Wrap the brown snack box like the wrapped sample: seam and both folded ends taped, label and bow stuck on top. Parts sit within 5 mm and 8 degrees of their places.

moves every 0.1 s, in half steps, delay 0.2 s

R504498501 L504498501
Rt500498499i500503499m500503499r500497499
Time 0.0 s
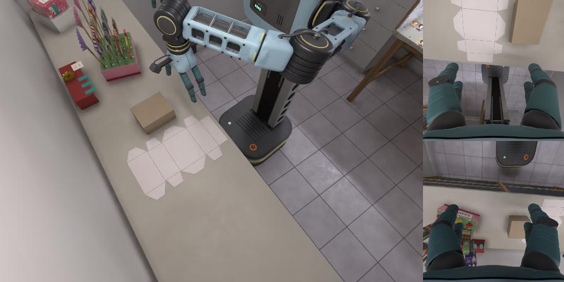C564 R464636449500600500562500422112t519434631i519566631m481566631r481434631e486568522 L483641373501600500438500578112t519566631i519434631m481434631r481566631e556597352

Rt500490495i500511495m500511495r500489495
Rt500480489i500520489m500520489r500480489 L502500499
R502500499t500475484i500525484m500525484r500475484 L502500499
Rt500480486i500520485m500520485r500480485
hold
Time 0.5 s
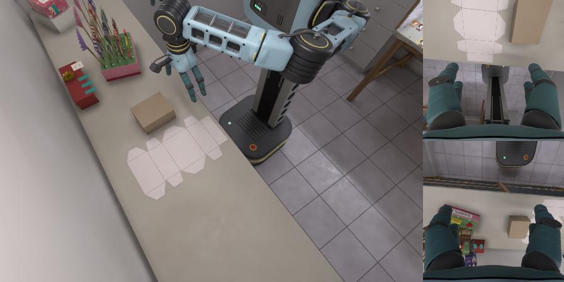C564 R464636450500600500562500422112t519421624i519578625m481578625r481422625e486568522 L483641373501600500438500578112t519566631i519434631m481434631r481566631e556597352

hold
hold
hold
B502502505
B507507516
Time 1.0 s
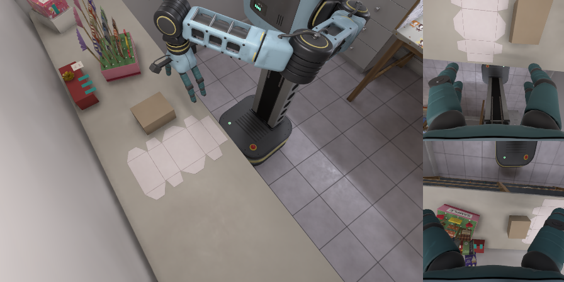C564 R464636449500600500562500422112t519405613i519594613m481594613r481406613e486568522 L483641373501600500438500578112t519566631i519434631m481434631r481566631e556597352

B514514532
B521520548
B526526560
B530529568
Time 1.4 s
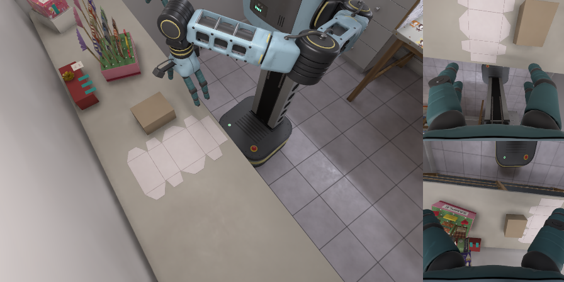C564 R464636442500600499566499425112t519405613i519594613m481594613r481406613e483568513 L486641366501600499435501576112t519566631i519434631m481434631r481566631e560597347

B531531572
B531531571
B528529566
B525525558
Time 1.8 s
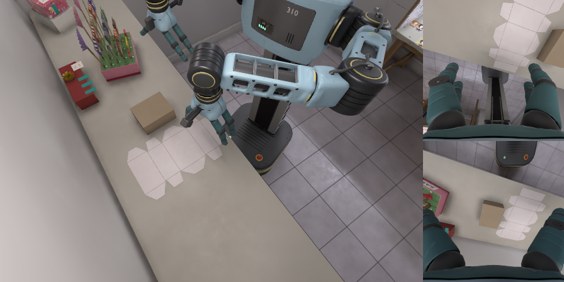C564 R468637401500600500579500439112t519405613i519594613m481594613r481406613e472568477 L504641331501600500421500561112t519566631i519434631m481434631r481566631e580598329

B520520547
R500498506 B514514532
B506506515
hold
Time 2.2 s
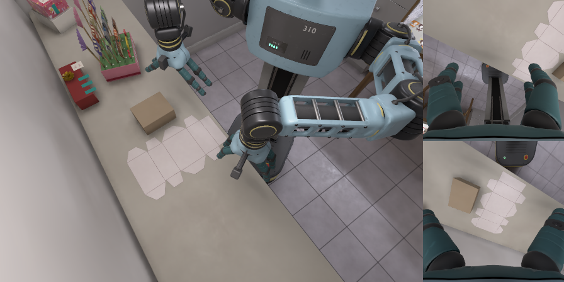C564 R479636368500600500588500453112t519405613i519594613m481594613r481406613e469568444 L527641306500600501412500547112t519566631i519434631m481434631r481566631e601597317

hold
hold
hold
hold
